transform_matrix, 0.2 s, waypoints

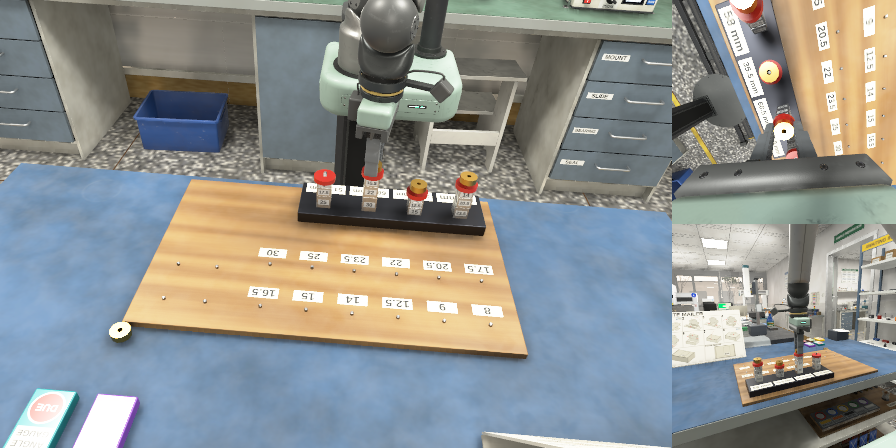R 500 12 127, 0 0 -100, 98 -19 0, 27. Base. Camera 1186 -27 579, -76 -2 -65, -6 100 5
matrix: 0.187 0.982 -0.002 0.500 0.982 -0.187 0.000 0.012 0.000 -0.002 -1.000 0.127; gripper: 0.027
base: 0.000 0.000 0.000

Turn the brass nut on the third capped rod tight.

matrix: 0.189 0.982 -0.001 0.500 0.982 -0.189 -0.001 0.012 -0.001 -0.001 -1.000 0.127; gripper: 0.042
